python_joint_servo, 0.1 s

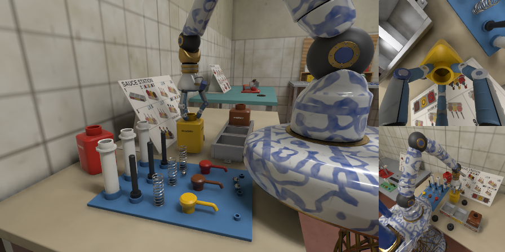R joints 4 28 -22 114 15 41 -54, 447 -157 139, 0 0 -100, 95 32 0, 39, tips 0 -27 146, 24 15 146, -24 14 146. Torso joints 567. Base. Camera 186 525 314, 35 -89 -29, -93 -36 -2
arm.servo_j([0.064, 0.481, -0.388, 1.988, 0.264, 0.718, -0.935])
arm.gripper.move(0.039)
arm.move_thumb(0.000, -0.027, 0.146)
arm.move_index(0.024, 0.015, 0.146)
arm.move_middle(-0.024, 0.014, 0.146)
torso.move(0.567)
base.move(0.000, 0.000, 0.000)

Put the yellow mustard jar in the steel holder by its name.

arm.servo_j([0.056, 0.422, -0.410, 1.979, 0.229, 0.784, -0.919])
arm.gripper.move(0.024)
arm.move_thumb(0.000, -0.014, 0.142)
arm.move_index(0.008, 0.005, 0.140)
arm.move_middle(-0.009, 0.005, 0.140)
